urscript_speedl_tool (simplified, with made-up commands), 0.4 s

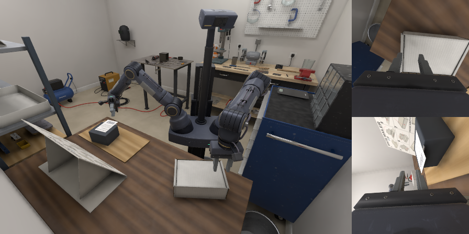R -398 516 860, 26 11 -96, -1 99 11, 26. L 187 503 419, 0 100 -4, -100 0 4, 40. Base. Camera 640, 1 53 85, 100 -1 0

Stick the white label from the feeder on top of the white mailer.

right: speedl(in_tool([0.062, 0.081, -0.034, 0.08, 0.08, -0.02]), a=5)
right: rq_move(195)
left: speedl(in_tool([0.000, 0.000, 0.000, 0.00, 0.00, 0.00]), a=5)
left: rq_move(163)
set_base([0.000, 0.000, 0.000])
